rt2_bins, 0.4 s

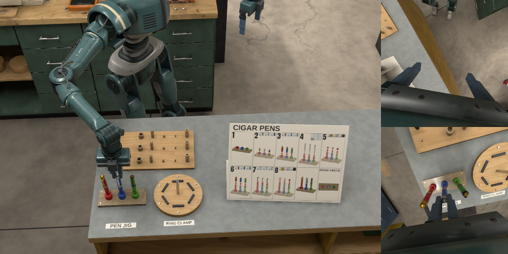R 409 -616 153, 1 0 -100, 80 60 0, 13. L 479 149 375, 0 0 -100, 0 100 0, 110. Base. Camera 1190 -1234 1441, -40 54 -74, 81 58 -1

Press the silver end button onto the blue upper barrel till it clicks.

0 127 127 117 128 128 128 255 128 128 128 128 128 128 0 128 128 128
